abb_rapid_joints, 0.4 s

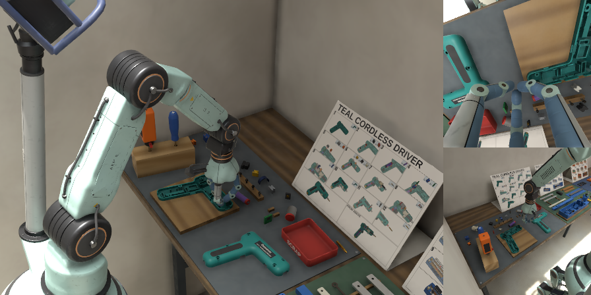R joints -17 16 116 -4 39 -30, 394 121 87, 1 1 -100, 66 75 1, 6, tips 0 -14 145, 9 4 144, -9 4 144. Torso joints 256. Base. Camera -187 -1093 1263, 35 73 -59, 90 -43 0
MoveAbsJ [-16.5,16.2,115.8,-3.5,39.0,-29.9], vmax, fine, tool0;
g_MoveTo 5.8;
Set_thumb [0.0,-13.8,144.8];
Set_index [8.5,3.9,143.8];
Set_middle [-8.6,3.9,143.8];
Set_torso [255.7];
Set_base [0.0,0.0,0.0];

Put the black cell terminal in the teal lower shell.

MoveAbsJ [-16.2,16.0,116.0,-3.3,38.9,-30.3], vmax, fine, tool0;
g_MoveTo 18.7;
Set_thumb [0.0,-17.5,147.1];
Set_index [15.1,8.8,146.9];
Set_middle [-15.2,8.8,146.9];
Set_base [47.2,48.4,4.2];
